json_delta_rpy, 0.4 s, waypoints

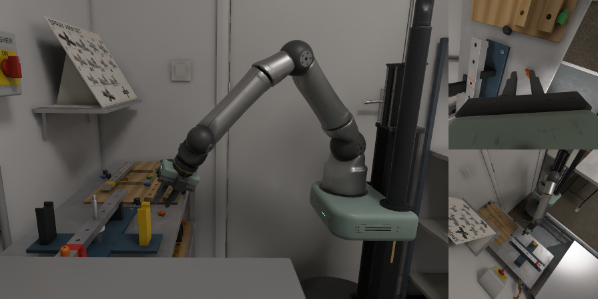R 646 206 48, 51 -16 -85, -82 -40 -42, 25. Base. Camera 478 1070 403, -1 -97 -23, -100 1 1

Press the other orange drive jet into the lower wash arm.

{"arm": {"position": {"x": -3.1, "y": 1.4, "z": 0.7}, "rotation": {"roll": -26.6, "pitch": -7.3, "yaw": 15.8}}, "base": {"forward": 0.0, "left": -0.3, "turn_left": 0.0}}
